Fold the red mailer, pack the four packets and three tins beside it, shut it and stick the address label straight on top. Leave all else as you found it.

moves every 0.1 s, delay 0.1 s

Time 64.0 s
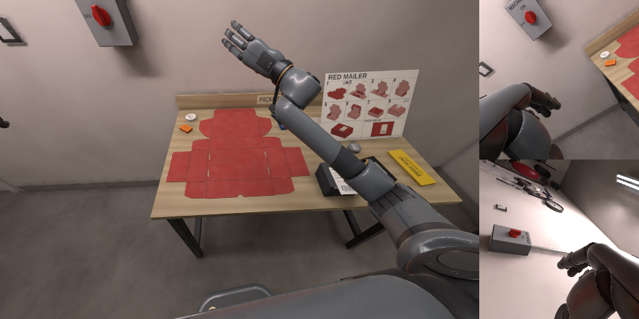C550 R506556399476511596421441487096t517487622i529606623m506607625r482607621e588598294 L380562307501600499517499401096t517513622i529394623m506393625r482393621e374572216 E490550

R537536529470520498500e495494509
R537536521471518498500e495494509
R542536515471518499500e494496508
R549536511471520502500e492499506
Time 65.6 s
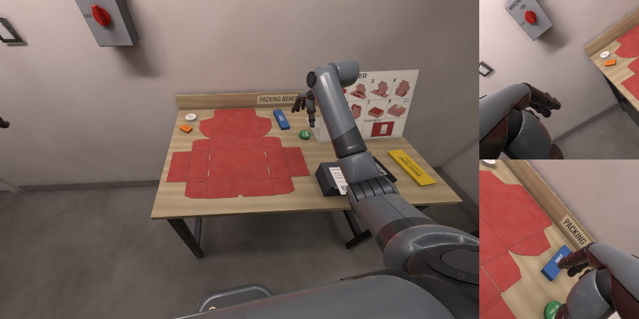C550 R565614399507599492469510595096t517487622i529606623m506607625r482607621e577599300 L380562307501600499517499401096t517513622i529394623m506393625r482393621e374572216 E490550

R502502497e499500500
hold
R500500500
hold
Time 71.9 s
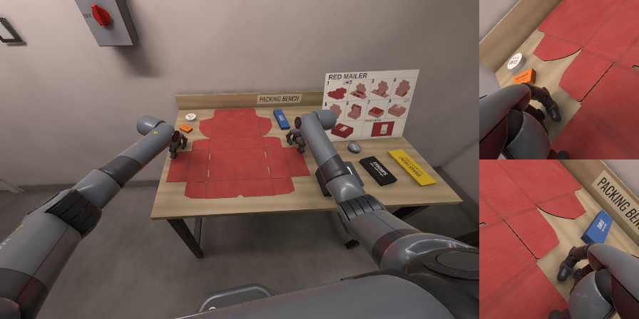C550 R565657396505599485471516594023t517519608i526574609m506544575r487540567e573608292 L433658388497599485481484403024t517481608i526426609m506456575r487460567e415590285 E490550

hold
L500500500
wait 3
R500499499
L500499499
hold
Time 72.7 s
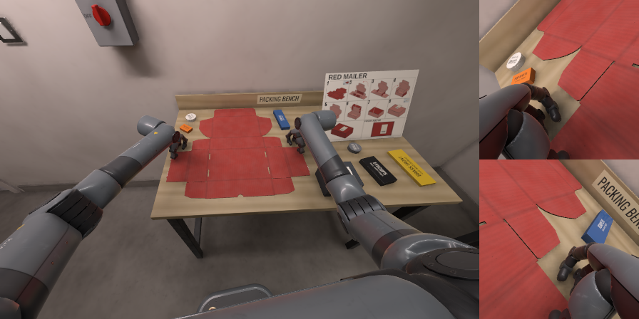C550 R565657396505599485471516594023t517519608i526574609m506544575r487540567e573608292 L433658388497599485481484403024t517481608i526426609m506456575r487460567e415590285 E490550

hold
hold
R499501500 L500502500
R499503500 L500503500
hold
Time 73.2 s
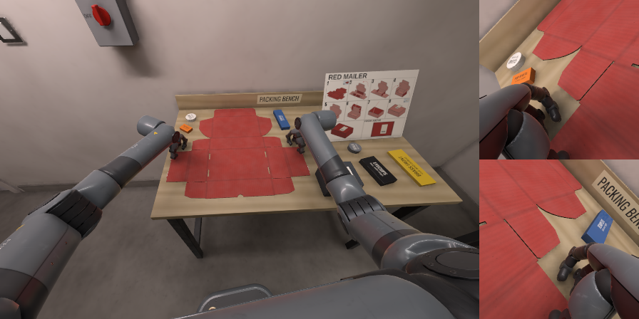C550 R565657396505599485471516594023t517519608i526574609m506544575r487540567e573608292 L433659388497599485481484403024t517481608i526426609m506456575r487460567e415590285 E490550

R500502499
Ri500500501 Li500500501
hold
R500502498 L500502498
R501502490 L500502490
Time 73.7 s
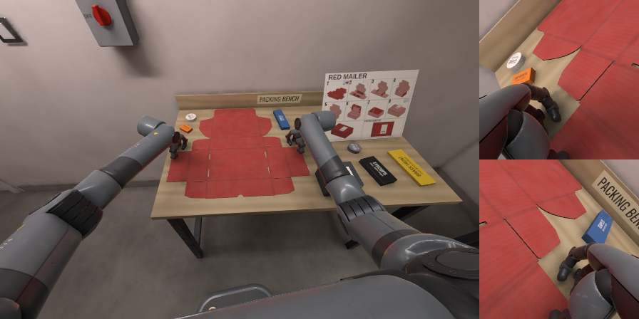C550 R565657396505599486471515595023t517519608i526574609m506544575r487540567e573608292 L433659388497599485481485403023t517481608i526427609m506456575r487460567e415590285 E490550

R501502482 L500502482i500499501
R502502477 L500502478e480506482
R502502477 L500503477
R502502477 L501503477
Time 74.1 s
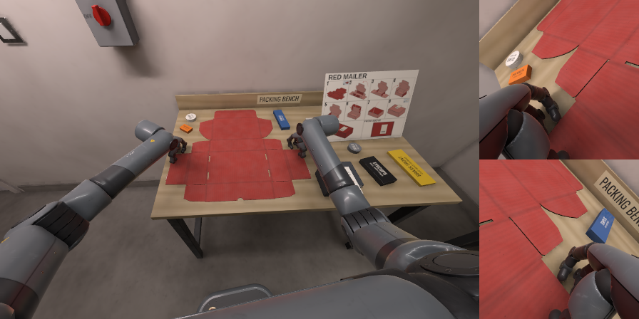C550 R566657389505599486471515595023t517519608i526574609m506544575r487540567e575612286 L434658381497599486481485403024t517481608i526426609m506456575r487460567e409593280 E490550

R501502478 L501503477
R501503478 L501504477
R502503477 L500504477
R502502477 L500504476i500501501
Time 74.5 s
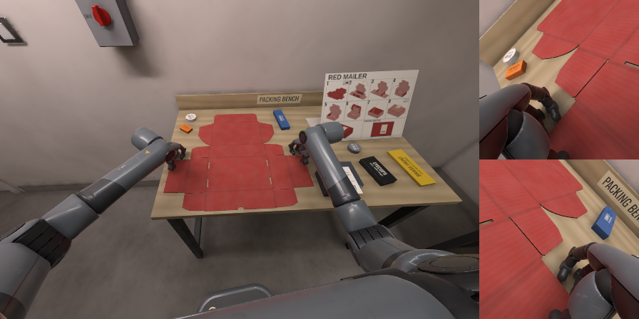C550 R566657379505599486471515595023t517519608i526574609m506544575r487540567e578616277 L434658372497599486481486403024t517481608i526426609m506456575r487460567e402595272 E490550

R502502479 L500504478
R501503486 L500504486
hold
Li500501500
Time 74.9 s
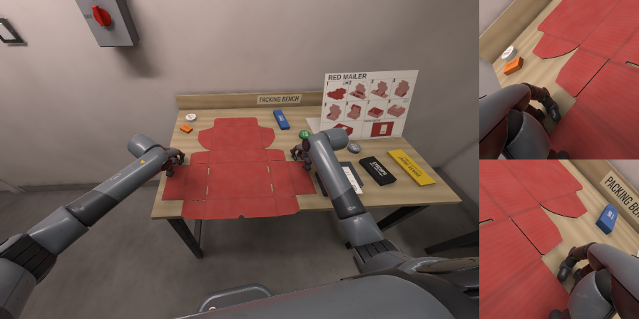C550 R566657373505599486471515595023t517519608i526574609m506544575r487540567e579619270 L434658365497599486481486403024t517481608i526426609m506456575r487460567e398597266 E490550

hold
R500499500499500500500i500500501 L500501499t500502500i500498500
R500484502 L500486502t500508505i501490506
R499469503500500500500 L503471506499502500500t499512512i501482514
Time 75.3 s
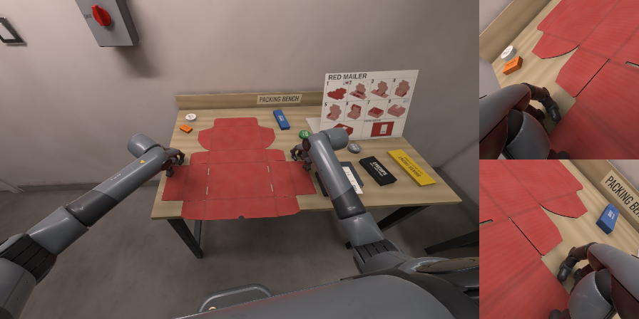C550 R566656372504599485471516594023t517519608i526574609m506544575r487540567e579619270 L434658365497599485481485403025t517482608i526426609m506456575r487460567e398597265 E490550

R493468496504498500500 L511472504500507499500t499515514i501482514
R485478484507495500500i500500499 L520484499500512499500t500517510i501488508
R477489472510492500500 L528493495501516499500t501516503i501489502
R472497464513490501500 L531498493501518499500t501512499i501490499
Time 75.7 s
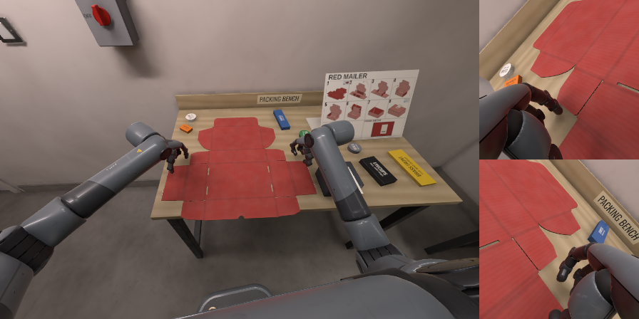C550 R562644369505600493467508594023t517519608i526573609m506544575r487540567e580619267 L440648366496599486469485406056t516502624i528404625m506456575r487460567e397594268 E490550

R470501460514490501500 L533500493501519499500t500508498
R469501460515490501500 L533500493501519499500
R469501461515489501500 L532501492501518499500i500499500
R469502461514489501500 L531501492501518498500t500501500
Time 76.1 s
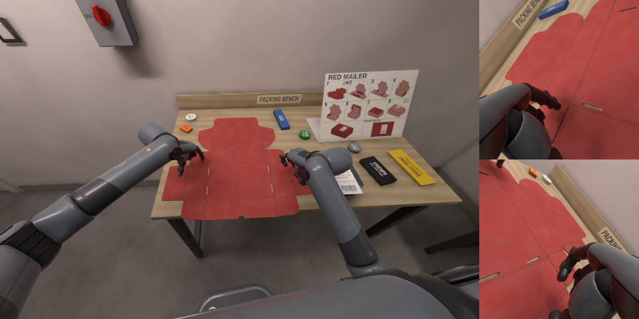C550 R549644353503599516453488587023t517519608i526573609m506544575r487540567e579623245 L454648363494599489444487418070t517512622i529395623m506456575r487460567e399594270 E490550

R469502461514489501500 L532500493501519498500e506497509
R469502460514489501500 L532500493501519499500
R469502460514489501500 L532500493501518499500
R469502461515489501500 L532501493501518498500
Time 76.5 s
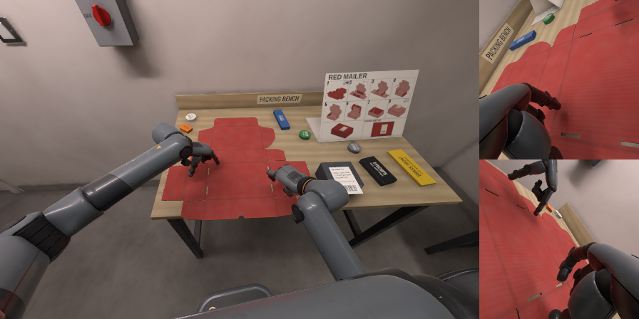C550 R535644336499593537440470574023t517519608i526573609m506544575r487540567e578620221 L468648360493600493423490437071t517513622i529395624m506456575r487460567e403593274 E490550

R470502461515489501500 L532501493501518498500
R472504462514490501500 L532501493501518499500
R477509466515492501500 L532500493501519499500
R485515471516494501500 L529501493501518499500
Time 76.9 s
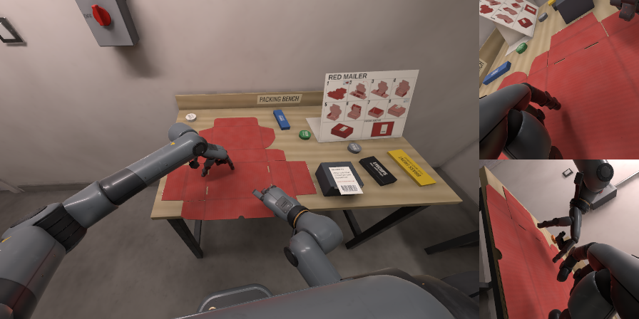C550 R522645321491583556431455556023t517519608i526573609m506544575r487540567e577611202 L482648357494600497408493461071t517513622i529395624m506456575r487460567e408593279 E490550

R493521477516497501500 L523506494501513499500
R498524484516499501500 L515512497500508499500
R500526491515499501500 L507515499500504499500
R500524497512499500500 L502516500
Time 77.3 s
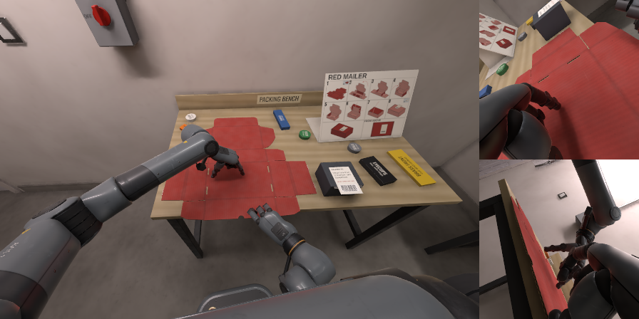C550 R519653313488567573429442541023t517519608i526573609m506544575r487540567e577603193 L491652355495600498403495478071t517513622i529395624m506456575r487460567e415593283 E490550

R500515500507500500500 L500514500
L499513499500500501500
L499513499
R502501502
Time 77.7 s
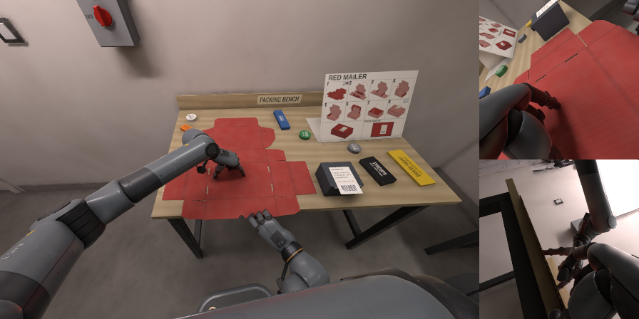C550 R520658313488560579429439535023t517519608i526573609m506544575r487540567e577605196 L492654356498600500402498478071t517513622i529394623m506456575r487460567e416595283 E490550

L501512500
hold
hold
hold
hold
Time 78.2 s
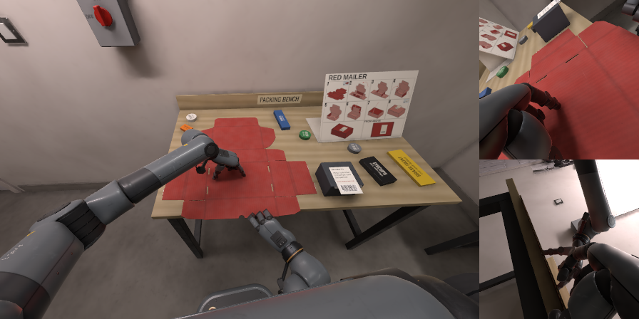C550 R520658313488560579429439535023t517519608i526573609m506544575r487540567e578605196 L492655356499600500402499478071t517513622i529395624m506456575r487460567e416595283 E490550

R501502503
R501502504
hold
hold
L500511499i500501500
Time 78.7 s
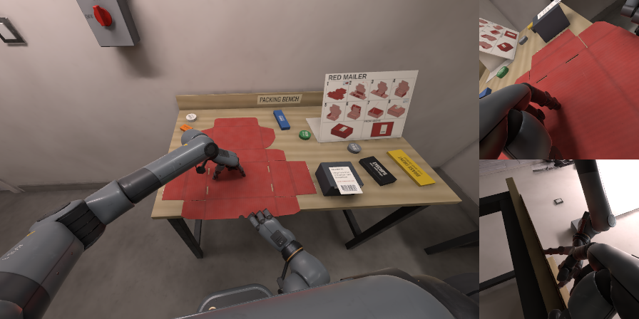C550 R520658313488560579429439535023t517519608i526573609m506544575r487540567e578605196 L492654356499600500402499478071t517513622i529395624m506456575r487460567e416595283 E490550

Li500502500
R500501502 Li500503500
R500501509 L499511499i499504501
R499501522 Li499505502
R499496524 L499510499i499507502
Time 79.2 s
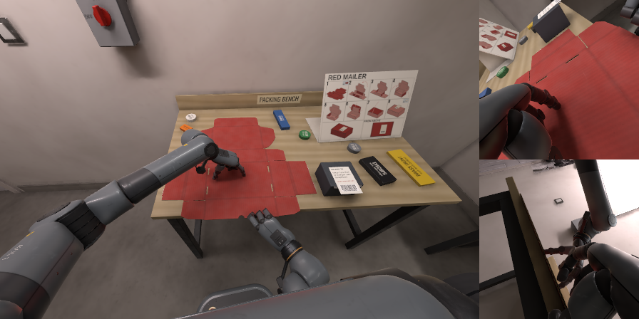C550 R520658315488560579429439535023t517519608i526573609m506544575r487540567e577606197 L492654356499600500402499478071t517513622i529395623m506456575r487460567e416595283 E490550

R500487515 Li499509503
R501480507498500500500 Li499510503
R500477507494500500500 Li499511503
R500475512490500500500 Li499512502
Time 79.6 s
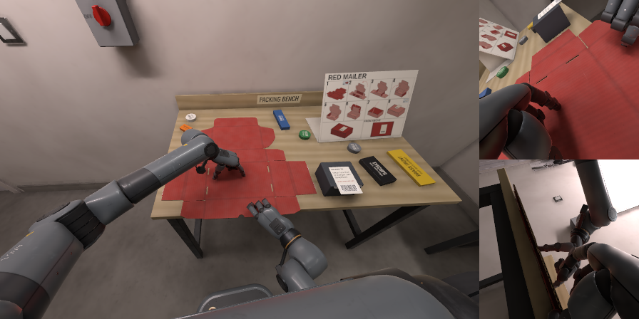C550 R519655321488560579429439536023t518519608i526573609m506544575r487540567e577609200 L492654355499600500402499478070t517513622i529397624m506456575r487460567e416595282 E490550

R499474518487500499500t498501499
R499477524485500499500e500515523 Li499511502
R499480528484500499500t497502499 Li499512503
R498485530484500499500t496502499
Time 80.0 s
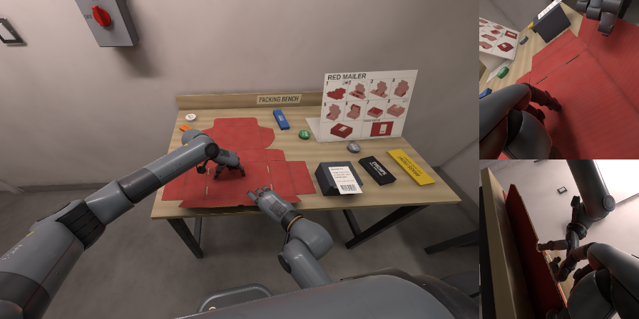C550 R519644327488574566429447547024t519518608i526573609m506544575r487540567e578612205 L492654356499600500403499478069t517513622i529398624m506456575r487460567e416595283 E490550

R498490531485500499500
R499495529485500499500
R499500527485500499500t496503498
R499504526484500499500
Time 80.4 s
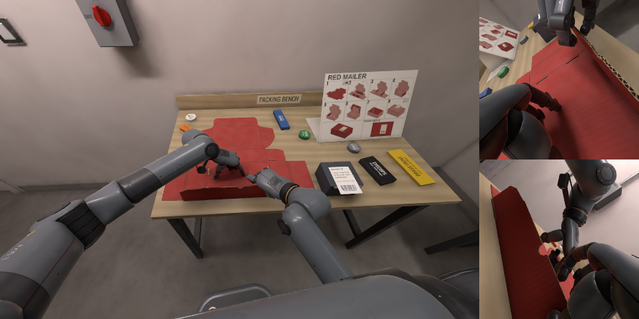C550 R518641337489588547428460557024t518518608i526573609m506544575r487540567e579620223 L492654356499600500403499478069t517513622i529398625m506456575r487460567e416595283 E490550

R499507524483500499500t497503499
R499509522484500499500t498502500
R499510520487500499500
R500508516491500499500
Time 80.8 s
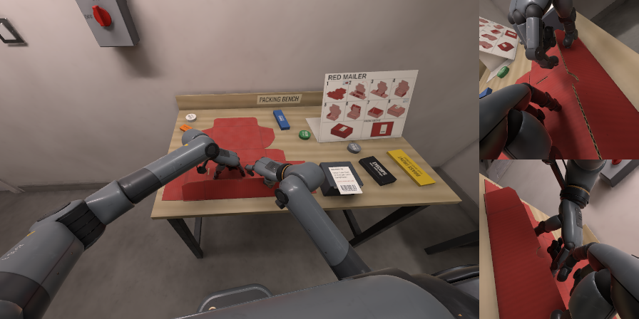C550 R518643345490596525428476565022t516520607i526573609m506544575r487540567e579623242 L492654356499600500403499478069t517513622i529398625m506456575r487460567e416595283 E490550

R500505509495500500500t499501500
Rt499501500
hold
hold
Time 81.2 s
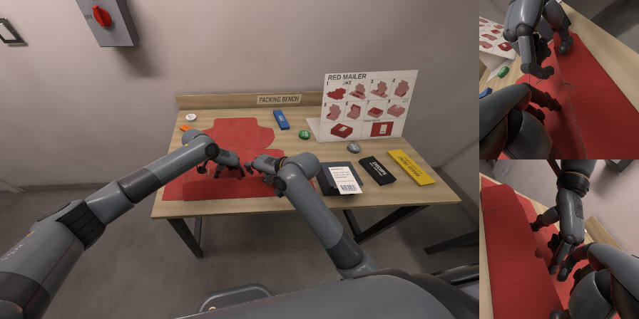C550 R518645348491598517428482567023t517519607i526573609m506544575r487540567e578623249 L492654356499600500403499477069t517513622i529398625m506456575r487460567e416595283 E490550

R501490491504499500500
R501478481508499500500e503499474
R503471488507499500500t499501500
R505472504504499500500
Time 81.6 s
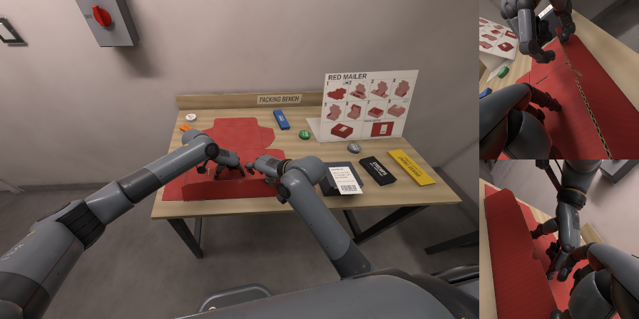C550 R518640344490597522428478565022t516520607i526573609m506544575r487540567e579623243 L492654355499600500403499478069t517513622i529398625m506456575r487460567e416595282 E490550

R514485524500497500500
R523499538496495500500t501499500
R528505544495494499500
R528506545495494499500
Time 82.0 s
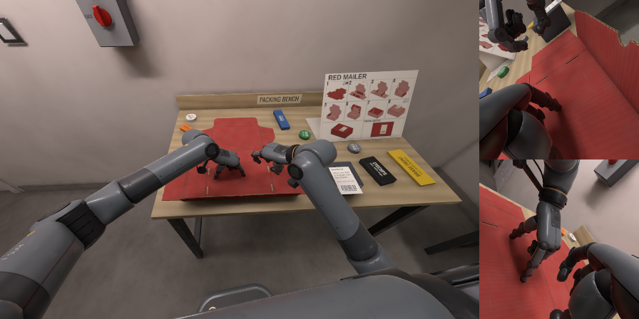C550 R526633354490597522424478561022t516520607i526573609m506544575r487540567e583621252 L492654355499600500403499478069t517513622i529398625m506456575r487460567e416595283 E490550

R528506545495495500500e506487541
R528506545495495500500e503486540
R529507545495494499500e501483541
R528507544496494499500 L497511499
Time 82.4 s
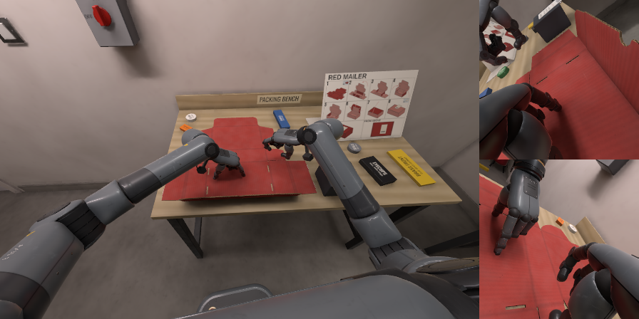C550 R538636373489598514419483556023t517519607i526573609m506544575r487540567e587615270 L492654355499600500403499478069t517513622i529398625m506456575r487460567e416595283 E490550

R525509542496495499500 L496511499
R523514538496495499500
R515528525497497500500
R508538512
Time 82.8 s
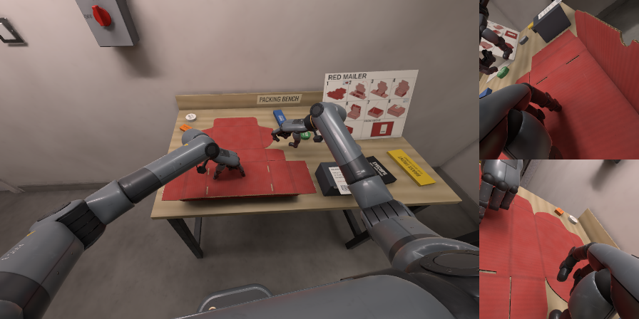C550 R547639388489599507414487550023t517519607i526573609m506544575r487540567e585606288 L492654356499600500402499478069t517513622i529399625m506456575r487460567e416595283 E490550

R502528504
R500510502
hold
R500502500500500499500
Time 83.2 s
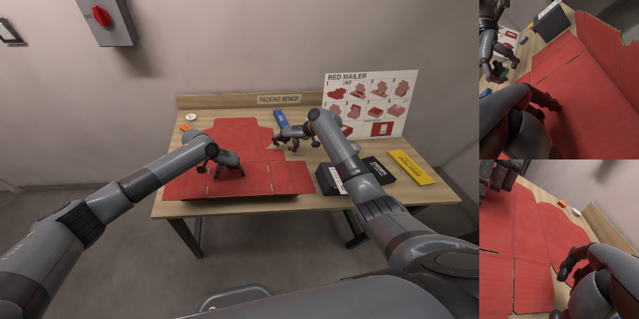C550 R549650391489599506414487550023t517519607i526573609m506544575r487540567e582605291 L492654356499600500402499478069t517513622i529399625m506456575r487460567e416595283 E490550

hold
hold
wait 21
R499513502
R498525502
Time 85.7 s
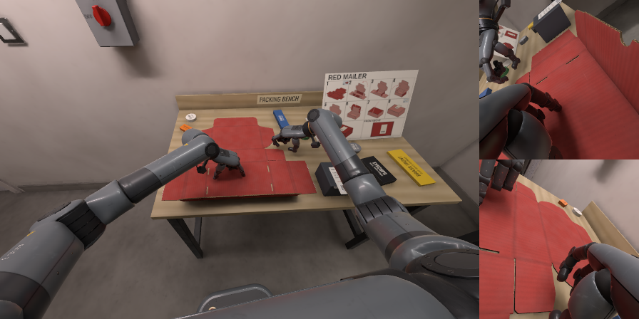C550 R549650390489599506414488550023t517519607i526573609m506544575r487540567e583605290 L492654356499600500402499478069t517513622i529399625m506456575r487460567e416595283 E490550

R498523502
R499515502
hold
R500506500
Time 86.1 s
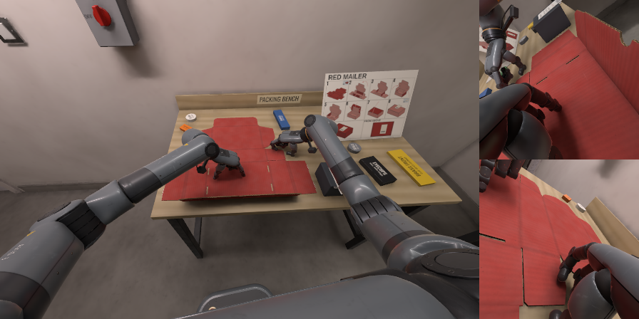C550 R549657391489599506414488550023t517519607i526573609m506544575r487540567e580606291 L492654355499600500402499478069t517513622i529399625m506456575r487460567e416595283 E490550

Rt500499501
hold
Rt500499502
R498505501
R495505500
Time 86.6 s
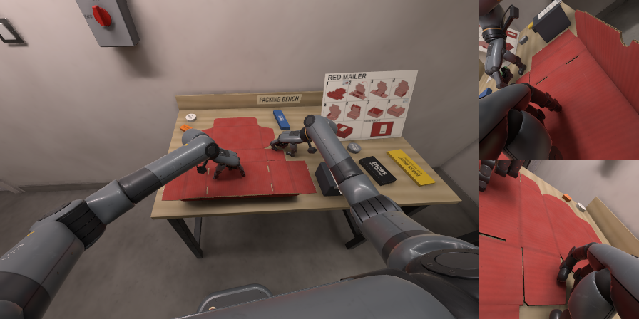C550 R549657391490599506414488550023t517519607i526573609m506544575r487540567e580606292 L492654356499600500403499478069t517513622i529399625m506456575r487460567e416595283 E490550

R493505500t501499502
R492505500
R491505500
R492506500
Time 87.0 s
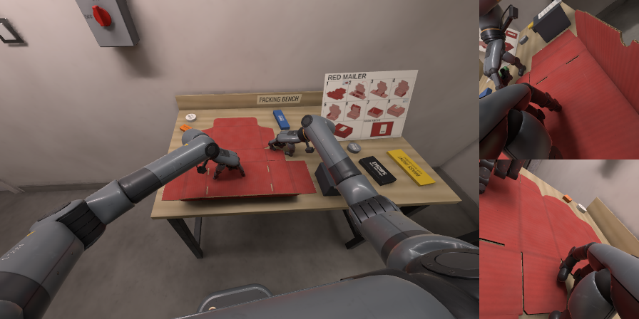C550 R547657391490599506414488550024t517518608i526573609m506544575r487540567e580606292 L492654356499600500403499478069t517513622i529399625m506456575r487460567e416595283 E490550

R493506500
Rt502502500
R494506500t503502500
hold
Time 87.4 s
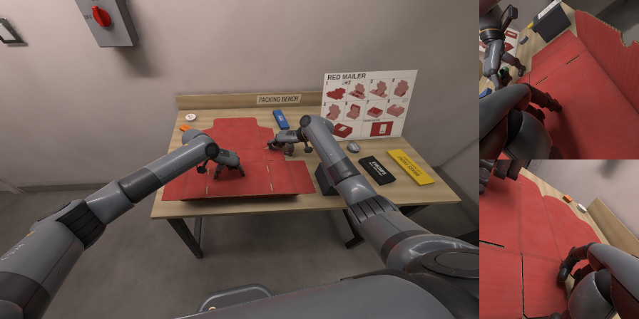C550 R546657391490599506414488550025t516517608i526573609m506544575r487540567e579606292 L492654356499600500403499478069t517513622i529399625m506456575r487460567e416595283 E490550

Rt503503499
Rt504504499 L496512499
R497505500499500503500
R499502500499500507500
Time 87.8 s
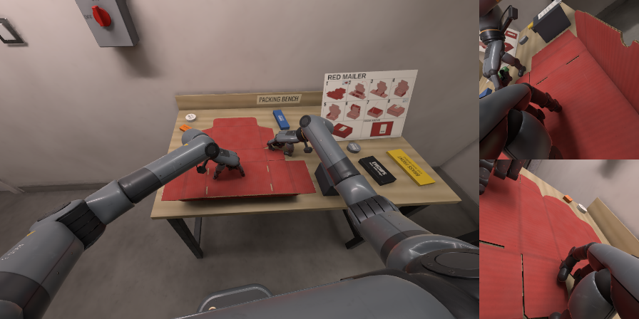C550 R545657391490599506414488550025t516517608i526573609m506544575r487540567e579607292 L492654356499600500403499478069t517513622i528400625m506456575r487460567e415595283 E490550

R499498500499500511500t504504500
R499494500499501515500t504504500
R498491501499501517500t504505499
R498489500499500517500t504505499
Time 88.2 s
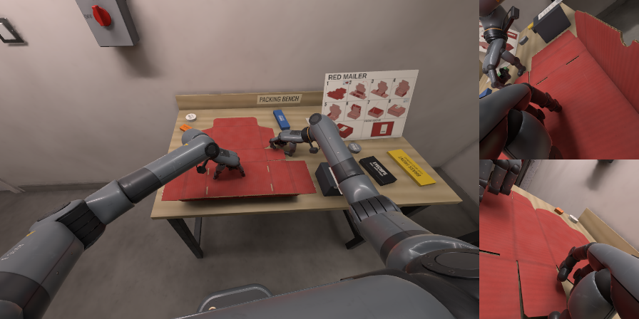C550 R546655391473596505417474550024t517518608i526573609m506544575r487540567e579606291 L492654355499600500402499478069t517513622i528399625m506456575r487460567e415595283 E490550

R496487500499500517500 L496512499i499510502
R495485500499500517500
R493485500499500517500t503504500
R490485500499500517500t503504500
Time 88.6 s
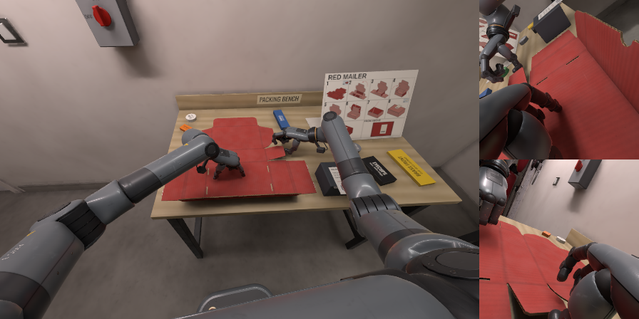C550 R545648391451587505426455550023t518519607i526573609m506544575r487540567e579605293 L492654356499600500402499478069t517513622i528400625m506456575r487460567e416595283 E490550

R487486500498500513500
R484488500499500508500
R483489501t500501500
R484491501t499500500
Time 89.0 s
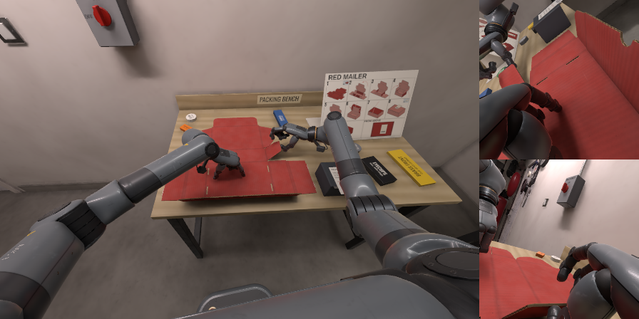C550 R540642390438579504433445550020t520522607i526573609m506544575r487540567e577606293 L492654356499600500402499478069t517513622i528400625m506456575r487460567e416595283 E490550

R484494501
R484497501t499499500
R485501501
R487504501t499498501
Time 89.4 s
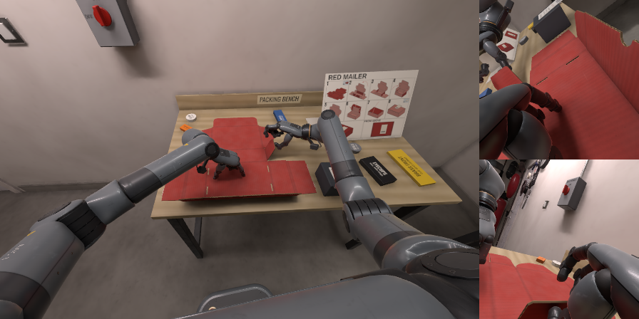C550 R533638390438578504434445550021t519521607i526573609m506544575r487540567e576608292 L492654356499600500402499478069t517513622i528399625m506456575r487460567e416595283 E490550

R489504501500500498500t499498501
R491503502500500493500
R493502503500501489500t499499500
R494501503500501488500
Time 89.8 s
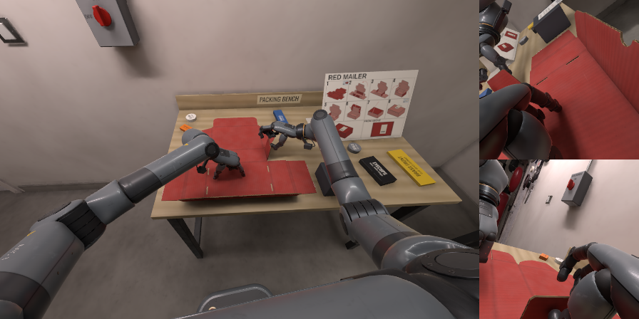C550 R528639390443582504430449550023t518519608i526573609m506544575r487540567e574609291 L492654356499600500402499478069t517513622i528400625m506456575r487460567e416595283 E490550

R495502503502497488500t499500500
R496503503504493487500
R496504503504491486500 L496512499
R496504503504490486500
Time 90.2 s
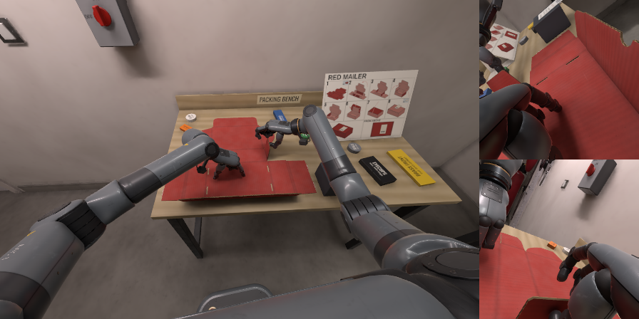C550 R527640391459591505419462544024t517518608i526573609m506544575r487540567e575607293 L492654356499600500402499478069t517513622i528400625m506456575r487460567e416595283 E490550

R496504503504490486500
R497504503505490486500
R497504503505490486500t501501499
R497505503505490486500
